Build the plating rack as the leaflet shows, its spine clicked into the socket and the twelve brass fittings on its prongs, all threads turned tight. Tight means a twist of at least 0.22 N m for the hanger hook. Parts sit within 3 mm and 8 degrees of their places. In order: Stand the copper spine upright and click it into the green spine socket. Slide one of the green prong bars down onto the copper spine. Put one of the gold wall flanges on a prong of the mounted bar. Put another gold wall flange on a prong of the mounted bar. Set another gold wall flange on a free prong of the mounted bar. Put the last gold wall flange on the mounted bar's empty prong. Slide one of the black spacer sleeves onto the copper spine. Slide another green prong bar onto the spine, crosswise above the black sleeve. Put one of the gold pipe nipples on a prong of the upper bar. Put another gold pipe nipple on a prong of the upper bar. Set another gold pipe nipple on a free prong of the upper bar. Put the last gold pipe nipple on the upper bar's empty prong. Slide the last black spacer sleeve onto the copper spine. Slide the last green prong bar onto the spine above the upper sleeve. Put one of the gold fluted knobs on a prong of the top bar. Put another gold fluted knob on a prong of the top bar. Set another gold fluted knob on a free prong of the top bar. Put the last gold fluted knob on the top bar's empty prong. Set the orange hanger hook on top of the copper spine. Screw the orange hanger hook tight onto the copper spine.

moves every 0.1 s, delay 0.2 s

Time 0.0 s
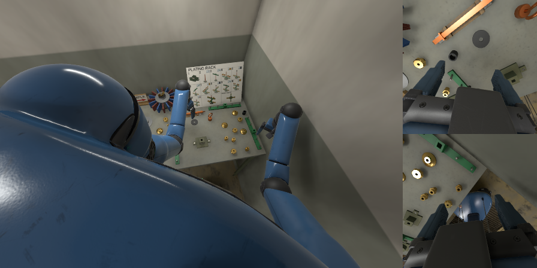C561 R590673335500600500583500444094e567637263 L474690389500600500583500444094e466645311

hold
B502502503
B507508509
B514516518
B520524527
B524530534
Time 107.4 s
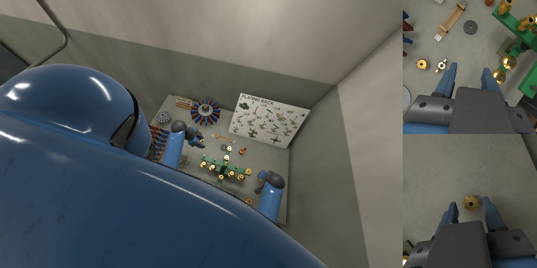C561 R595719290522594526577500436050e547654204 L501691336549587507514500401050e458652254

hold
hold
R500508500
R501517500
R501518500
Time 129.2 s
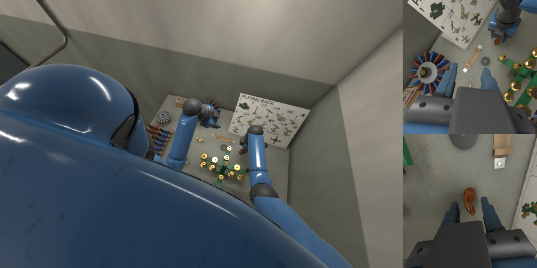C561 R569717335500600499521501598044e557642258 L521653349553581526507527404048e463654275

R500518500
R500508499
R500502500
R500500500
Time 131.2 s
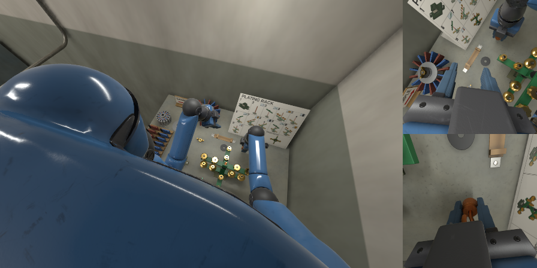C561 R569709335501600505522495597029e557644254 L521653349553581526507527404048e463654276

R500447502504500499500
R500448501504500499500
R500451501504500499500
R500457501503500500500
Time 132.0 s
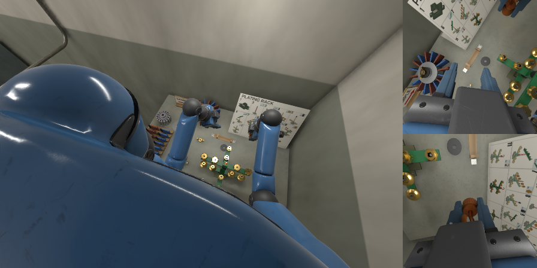C561 R569669336503599517522483596029e557644254 L521654349553581526507527404048e463654275

R500500500501500500500
hold
R500499499
hold
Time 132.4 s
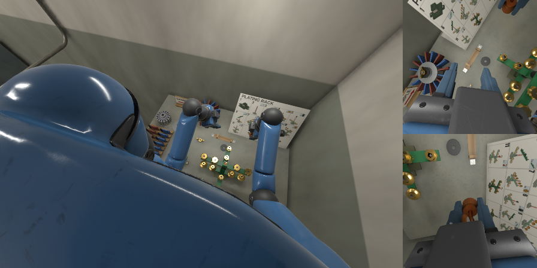C561 R569669336503598518522482596029e557644254 L521654349553581526507527404048e463654275

B494499500
B483498500
B469497500
B458497500
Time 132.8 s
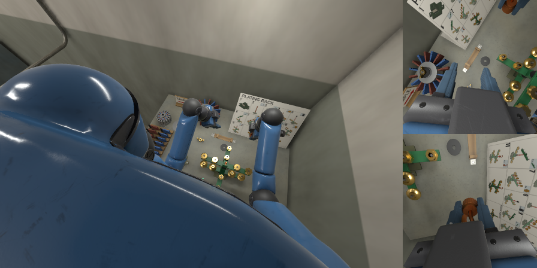C562 R568669336503598517522483596029e557644253 L521654348553581526507526404048e463654275

B448496501
B442495501
B438495501
B438495500
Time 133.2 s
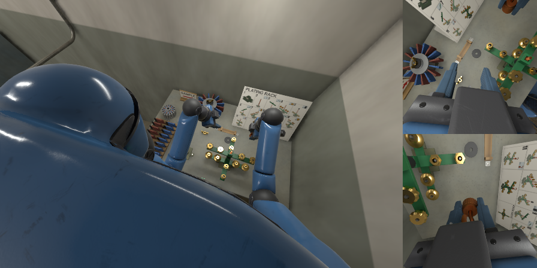C561 R569669336503598518522482596029e557644254 L521654349553581526507526404048e463654275

B439495500
B443495501
B449496501
B457496500
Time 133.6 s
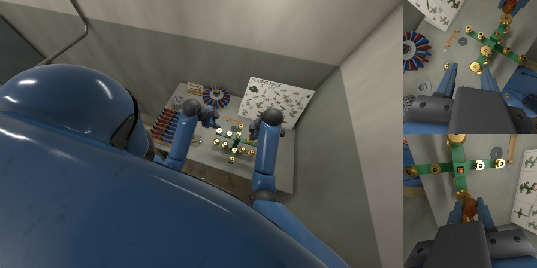C561 R569669336503598518522482596029e559644257 L521653349553581526507527404048e465654278

B467497500
B479498501
B491500500
hold
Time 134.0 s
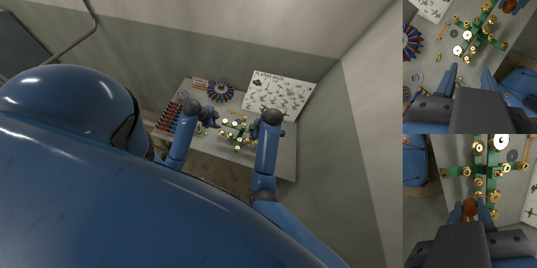C561 R569668337503598518522481596029e558644256 L522653350553580527507527404048e464654278

hold
hold
hold
hold
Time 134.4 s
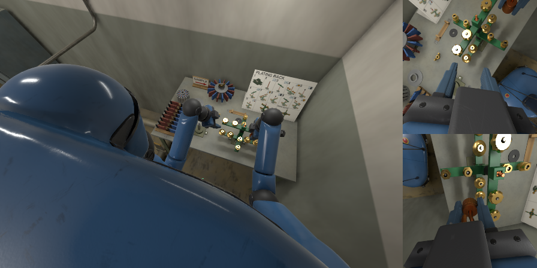C562 R569669336503598517522482596029e556644253 L521654348553581526507526404048e462654274

R496496502499500500500 B500500500
R494497513497500500500
R489496528494499501500
R485495538492498501500
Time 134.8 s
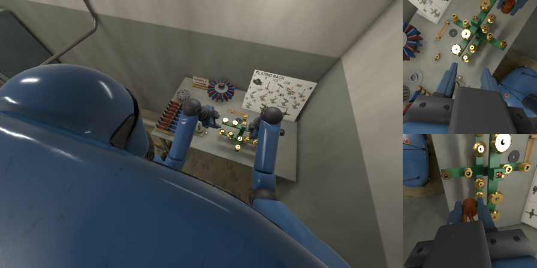C561 R568668340503599516522484596029e557642259 L521653349553580527507527404048e463654277

R483494540491499501500
R483495535492499501500
R488500523495499501500
R494506511
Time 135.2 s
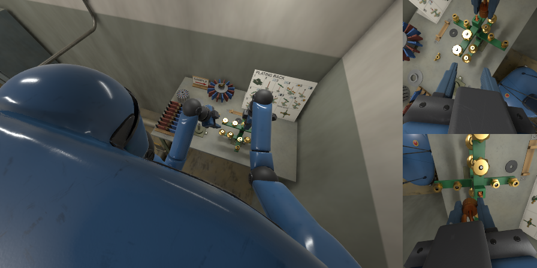C562 R561667354501600502520498598029e555628275 L521654348553581526507526404048e463654275

R498507503
R500505500500500500500
R501503500
hold
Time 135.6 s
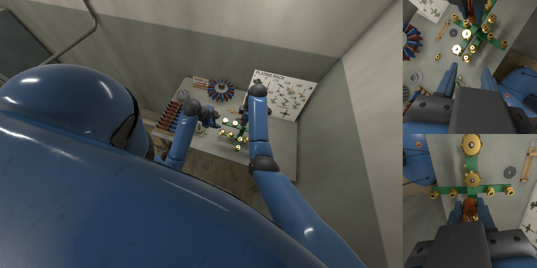C561 R559669358500600501520499598029e555625279 L521653349553581526507527404048e463654276

hold
hold
hold
hold
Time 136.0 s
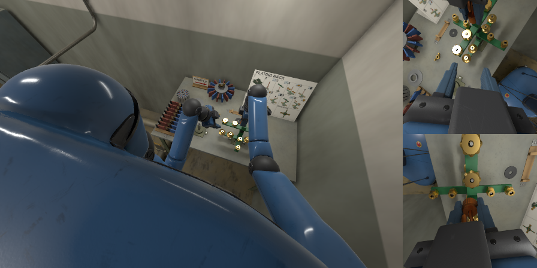C562 R559670358500600500520500598029e555624279 L521654349553581526507527404048e463654275

R509500498
R517501498
R513504499
R504507500
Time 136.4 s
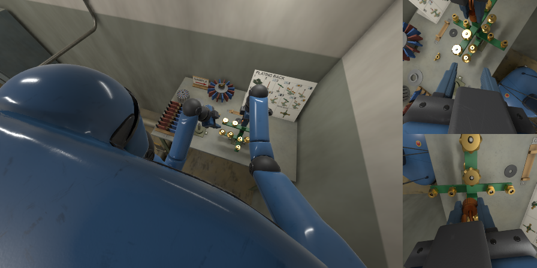C561 R563670358500600500520500598029e556625279 L521653349553581526507527404048e463654275

R500508500
R499509499
R499509499
R499509499
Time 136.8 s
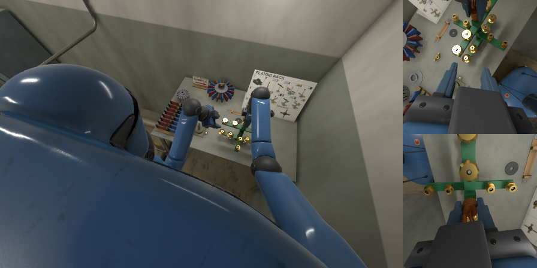C561 R564674358500600500520500598029e557625278 L521654349553581526507527404048e463654275

R499506499
R499504499
hold
hold
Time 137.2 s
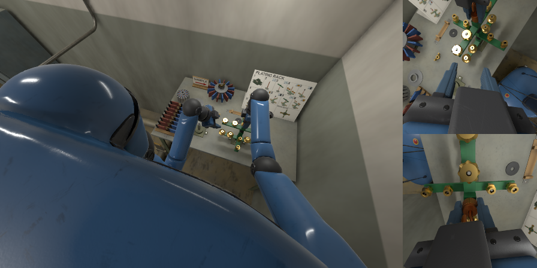C561 R564675358501600501520499598029e557625279 L521653349553581526507527404048e463654276

R499504499500523500500
R499504499500546500500
R499504499500554500500
R499504499500555500500
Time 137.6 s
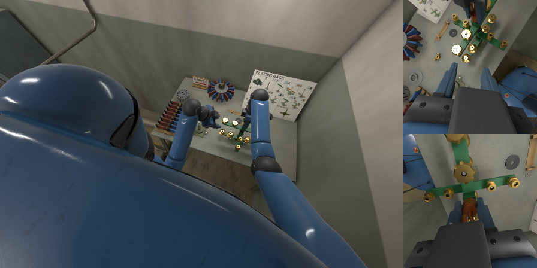C561 R564675358501600500551499586029e557625279 L521654349553581526507527404048e463654276

R499504499500556500500
R499504499500556500500
R499504499500556500500
R498504499500556500500
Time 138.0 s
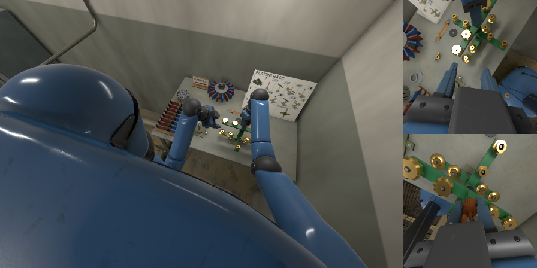C561 R564675358501600500595499531029e557625279 L521653349553581526507527404048e463654276

R498504499500555500500
R498504499500555500500
R498504499500556500500
R498504499500552500500
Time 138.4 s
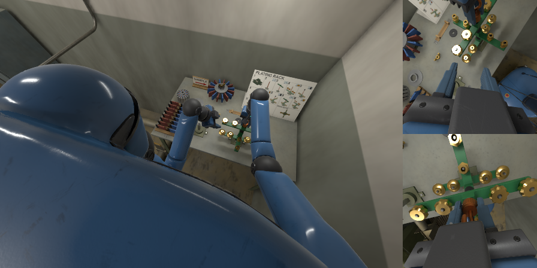C561 R564675358501600500581499442029e557625279 L521653349553581526507527404048e463654276

R498503499500532500500
R498503499500512500500
hold
hold
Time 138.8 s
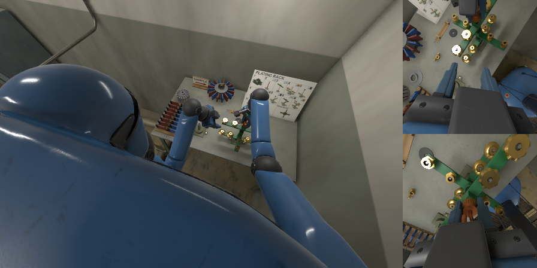C561 R564675358501600500544499410029e557625279 L521653349553581526507527404048e463654276

R498503499500500500513
R498501499
R498490499
R501479500500499501500
R513482505500493500500
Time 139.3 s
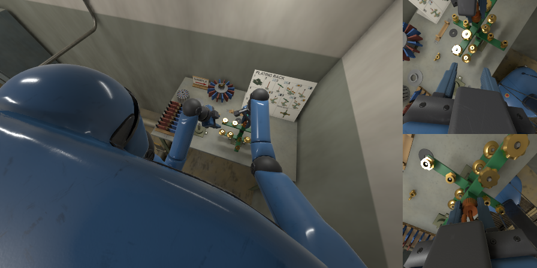C561 R564674358501600500543499410043e556625279 L521654349553581526507527404048e463654275

R523493507500487500500
R521498499500485500500
R517500488500484500500
R516500485500484500500
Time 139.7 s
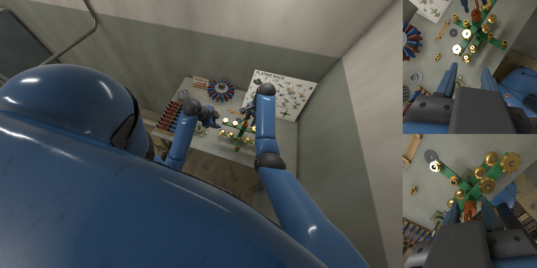C561 R571669359501600500557499418042e560622281 L521653349553581526507527404048e463654275

R517500486500484500500
R503500486500484500500
R488500483500484500500
R484500480500484500500
